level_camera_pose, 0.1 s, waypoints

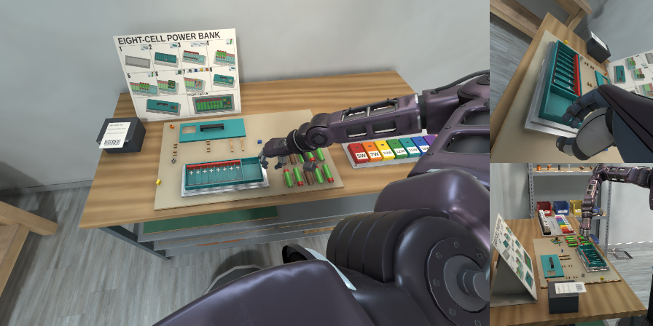R 81 533 340, -1 100 0, -96 -1 27, 19, tips 12 23 104, 20 55 106, 5 55 105, -8 34 55, -18 32 50. Base. Camera 613, 0 84 55, 100 0 0
R520633335499600500404499527019t500500500i500500500m500500500r500500500l500500500 B500500500

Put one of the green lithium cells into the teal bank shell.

R524633334500600500401500516019
